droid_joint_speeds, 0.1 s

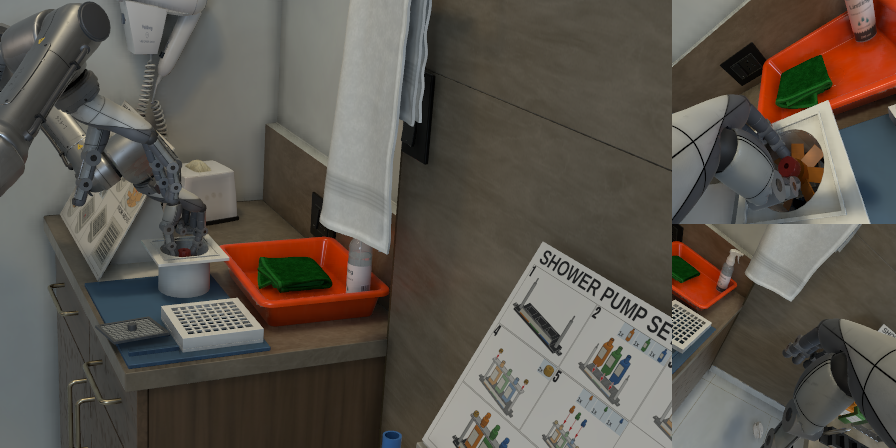R joints 59 76 -23 114 -105 95 -135, 553 -293 362, 0 0 -100, 100 0 0, 104, tips 9 -10 133, 25 112 135, 7 113 135, -11 113 131. L joints 83 48 -102 95 48 -61 104, 755 194 86, -1 -1 -100, -94 -33 1, 12, tips 15 -31 134, 17 -71 135, 7 -47 74, -11 -44 66. Torso joints 715. Base. Camera 293 -1726 818, 35 88 -32, 93 -35 6

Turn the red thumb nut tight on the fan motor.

[0.00, 0.00, 0.00, 0.00, 0.00, 0.00, 0.00, 0.00, 0.000, 0.000, 0.000, 0.000, 0.000, 0.000, 0.000, 0.000, 0.000, 0.000, 0.000, 0.000, 0.00, -0.63, 0.29, -0.71, 0.85, -1.33, 1.23, 0.86, 0.000, 0.000, 0.000, 0.000, 0.000, 0.000, 0.000, 0.000, 0.000, 0.000, 0.000, 0.000, 0.000, 0.000, 0.000, 0.00]
